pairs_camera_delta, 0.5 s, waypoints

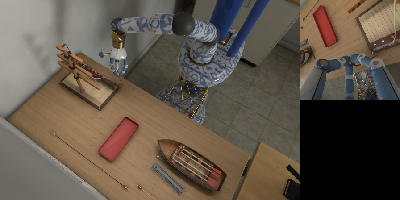R -174 -143 1145, -9 84 53, 2 -53 85, 6, tips 0 -9 145, 11 4 145, -12 4 145. Base. Camera 1152, 6 -47 -88

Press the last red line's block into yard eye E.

position x=-66 y=-56 z=-55 rotation rx=-7.6 ry=+10.9 rz=+22.9 grip=-6 thumb thumb_x=+0 thumb_y=+10 thumb_z=-6 index index_x=-19 index_y=-6 index_z=-11 middle middle_x=+21 middle_y=-6 middle_z=-12
